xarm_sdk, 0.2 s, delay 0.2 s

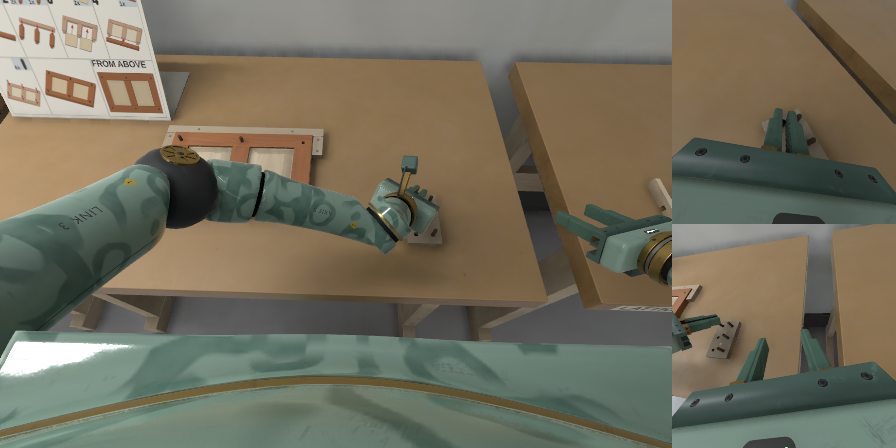R 367 -399 1006, 78 22 -58, 26 -97 -1, 46. L 468 -162 914, 67 -47 -57, -57 -82 0, 7. Base. Camera 98 1 1469, 47 1 -88, 2 -100 0
right.set_servo_cartesian([367.4, -398.5, 1006.3, -179.2, -54.5, 14.3])
right.set_gripper_position(353)
left.set_servo_cartesian([468.3, -162.3, 913.6, -179.5, -55.1, -35.4])
left.set_gripper_position(52)
base.move(0.0, 0.0, 0.0)

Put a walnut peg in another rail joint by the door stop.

right.set_servo_cartesian([367.1, -398.5, 1006.3, -179.2, -54.5, 14.4])
left.set_servo_cartesian([482.4, -130.5, 944.7, -179.5, -55.1, -32.9])
left.set_gripper_position(0)
base.move(-0.1, 0.0, 0.0)
